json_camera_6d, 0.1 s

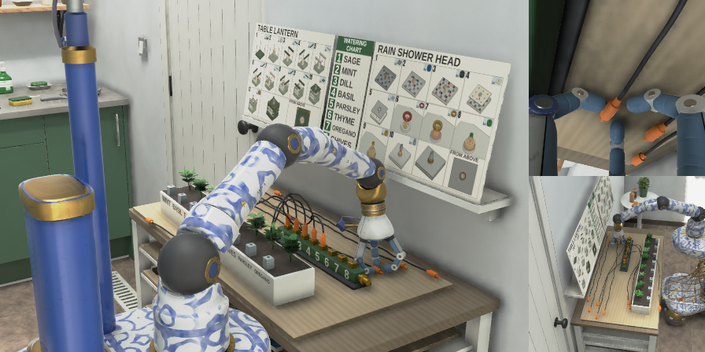R 285 236 1715, 12 97 19, 86 -20 46, 29, tips 0 -23 133, 19 11 132, -19 12 133. Base. Camera 1623, 0 -95 -31
{"arm": {"position": [0.285, 0.236, 1.715], "rotation": [-0.490, -0.110, 0.865, 0.864, -0.198, 0.464], "gripper": 0.029, "thumb": [0.000, -0.023, 0.133], "index": [0.019, 0.011, 0.132], "middle": [-0.019, 0.012, 0.133]}, "base": [0.000, 0.000, 0.000]}

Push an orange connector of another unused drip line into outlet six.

{"arm": {"position": [0.286, 0.238, 1.715], "rotation": [-0.493, -0.108, 0.863, 0.862, -0.198, 0.467], "gripper": 0.029, "thumb": [0.000, -0.023, 0.133], "index": [0.019, 0.011, 0.133], "middle": [-0.019, 0.012, 0.133]}, "base": [0.000, 0.000, 0.000]}
